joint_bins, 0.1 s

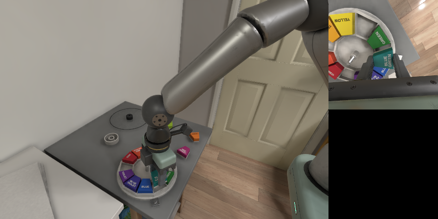R joints -17 37 14 99 -11 46 -24, 517 245 881, 0 0 -100, -86 51 0, 39. Torso joints 494. Base. Camera 353 525 1302, 40 -76 -51, -88 -48 3

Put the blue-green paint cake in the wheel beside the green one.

128 130 127 129 127 125 128 84 128 128 128 128
